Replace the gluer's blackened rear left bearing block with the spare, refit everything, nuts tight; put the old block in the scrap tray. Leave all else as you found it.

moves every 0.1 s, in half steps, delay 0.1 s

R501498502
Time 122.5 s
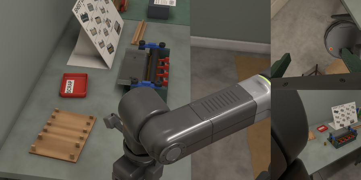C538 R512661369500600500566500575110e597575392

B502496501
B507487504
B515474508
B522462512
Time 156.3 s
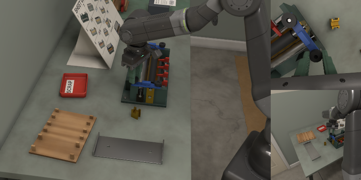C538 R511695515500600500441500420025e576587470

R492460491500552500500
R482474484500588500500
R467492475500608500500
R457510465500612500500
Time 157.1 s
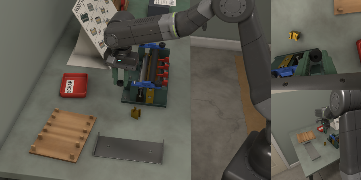C538 R496696504501600500410501544025e567591466

R471554477500614503500
R481558482500614500500
R486564488500614500500
R491568492500610500500
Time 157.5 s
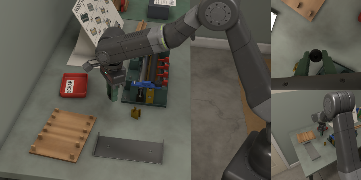C538 R491709499501600500473500596025e559597465

R496560495501590502500
R500550497501566502500
R503536500498536501500
R503526500498512501500
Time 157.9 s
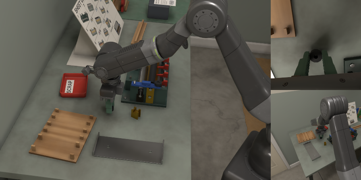C538 R490720499501600500522500597025e554602466

R503512500
hold
hold
R503500500500500500511
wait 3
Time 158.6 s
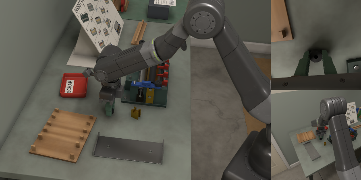C538 R490722499500600500523500597025e553603467

hold
hold
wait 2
R503476500500510500494
R503452500500526500500
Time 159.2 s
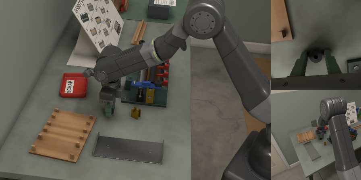C538 R490722499501600500524500597036e554602466

R507432502500560500500
R510426502500592500500
R517426505500606500500
R523430507500610500500
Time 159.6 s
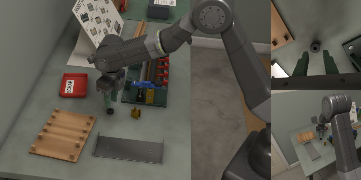C538 R491707499500600500568500573030e561595465

R530438509500610500500
R537446511500610500500
R544456513500610500500
R552464517500610500500
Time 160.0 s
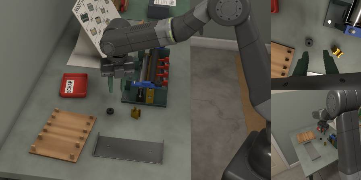C538 R498695501500600500600500502030e570589464

R562474520500610500500
R572482522500610500500
R580490526500610500500
R585496526500610500500
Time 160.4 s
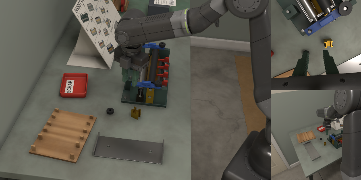C538 R511690506500600500570500429030e581583465

R588498527500610500500
R585498526500608500500
R569498522500588500500
R548498515502562499500
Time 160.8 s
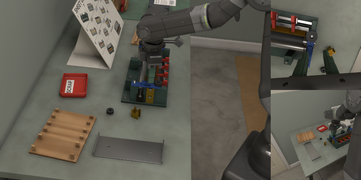C538 R528690511500600499498499400030e591579465

R528500509502534499500
hold
hold
hold
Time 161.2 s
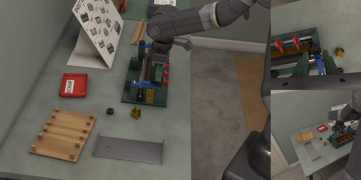C538 R533690513500600500477500403030e593579465

R503512500
R503524500
R503528500
R503524500
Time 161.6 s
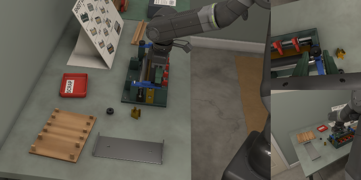C538 R533694513500600500477500403030e591580466

R503522500
R503518500
R503510500
hold
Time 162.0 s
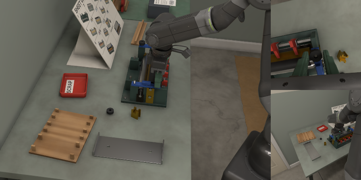C538 R533698513501600500478500403030e589581467

hold
hold
R503498500498500501485
hold
R501498502500500500500
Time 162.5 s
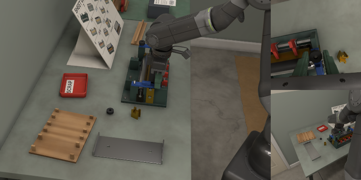C538 R533698513500600500477500403027e589581467

hold
hold
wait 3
R500500500500450500500
R500498500500400500500
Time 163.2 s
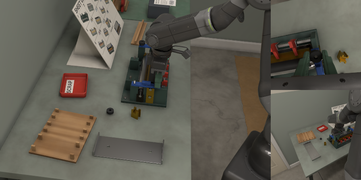C538 R533698513500600500490500400025e588581467

R500498500500378500500
R502498499500376500500
R502498499500376500500
R502498499498376501500
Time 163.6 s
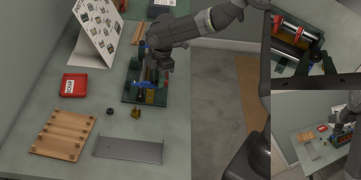C538 R533698513501600500563500422025e588581467

R502498499498376501500
R502498499500378500500
R502498499500378500500
R503498497500378500500
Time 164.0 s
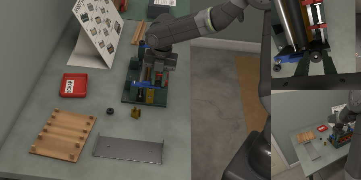C538 R533698513500600500599500512025e588581467

R503498497500378500500
R503498497498378501500
R503498497498376501500
R504498499500376500500
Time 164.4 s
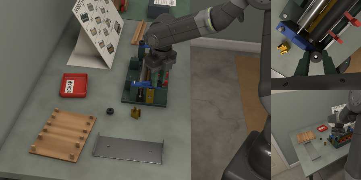C538 R533698513500600500562500579025e589581467

R504498499499378498500
R504498499499378498500
R504498499500378500500
R504498499500378500500
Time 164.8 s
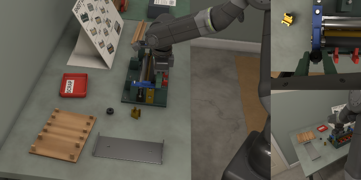C538 R533698513500600500477500597025e589581467

R504498499500378500500
R503498500500378500500
R503498500500378500500
R503498500500378500500
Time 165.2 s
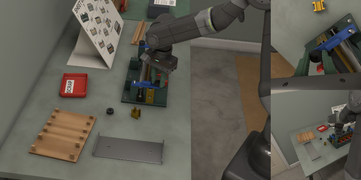C538 R533698513500600500410500543025e589581467

R503498500500378500500
R503498500500378500500
R503498500500378500500
R503498500500386500510
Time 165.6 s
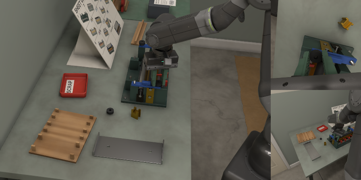C538 R533698513500600500416500446025e589581467

R501498502500428500504
R501498502500480500500
R503500500500544500500
R504500499500594500500
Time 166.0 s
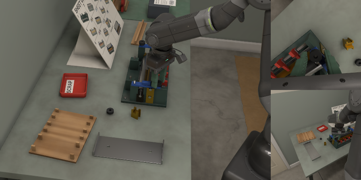C538 R533698513500600500427500432035e589581467

R503500500500618500500
R503498500500622500500
R503498500500624500500
R503498500500624500500
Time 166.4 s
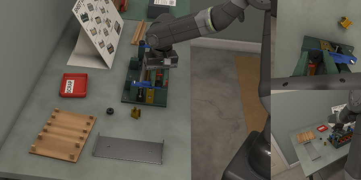C538 R533698513500600500400500502029e589581467

R503500500500622500500
R503500500500622500500
R503500500500622500500
R503498500500622500500
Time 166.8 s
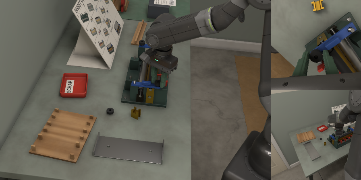C538 R533698513500600500439500579029e589581467

R503498500500622500500
R503498500500622500500
R501500502500622500500
R501500502498622501500
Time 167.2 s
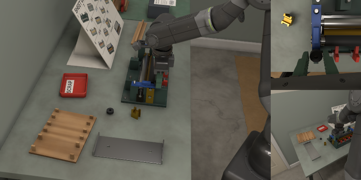C538 R533698513501600500524500597029e589581467

R503500500498622501500
R504498499500622500500
R503498500500622500500
R503500500500622500500
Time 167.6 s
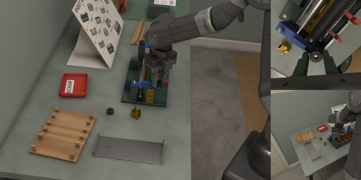C538 R533698513501600500591500542029e589581467

R503500500500622500500
R503500500500622500500
R503498500500622500500
R503498500500622500500
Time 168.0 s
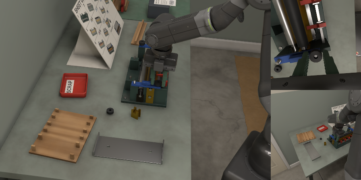C538 R533698513501600500589499455029e588581467

R503498500500622500500
R503500500501622502500
R503500500501622502500
R503498500500614500485
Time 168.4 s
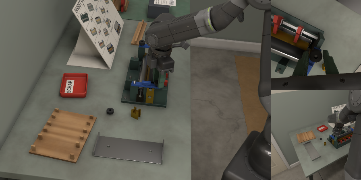C538 R533698513500600500521500402029e589581467

R503498500500572500500
R503500500500526500500
R503500500500504500500
hold
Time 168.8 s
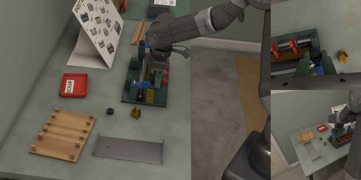C538 R533698513500600500478500403024e589581467

hold
R503500500500450500500
R503500500500400500500
R503500500500380500500
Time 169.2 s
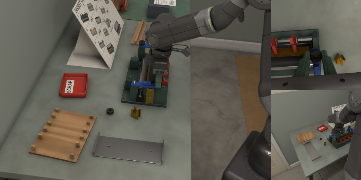C538 R533698513500600500513500401024e589581467

R503500500500378500500
R503500500500378500500
R503500500500378500500
R503500500500378500500
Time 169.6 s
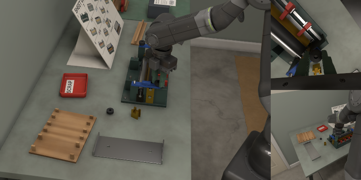C538 R533698513500600500585500448024e589581467

R502500499500378500500
R502500499500378500500
R503500500500378500500
R503500500500378500500
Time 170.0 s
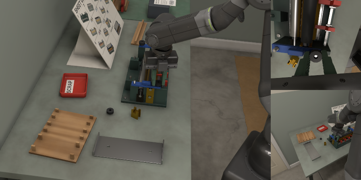C538 R533698513500600500594500534024e589581467

R503500500500378500500
R503500500500378500500
R503500500500378500500
R503500500500378500500
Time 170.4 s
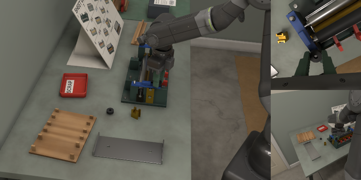C538 R533698513500600500533500595024e589581467

R503500500500376500500
R503500500500376500500
R503500500500378500500
R503500500500378500500
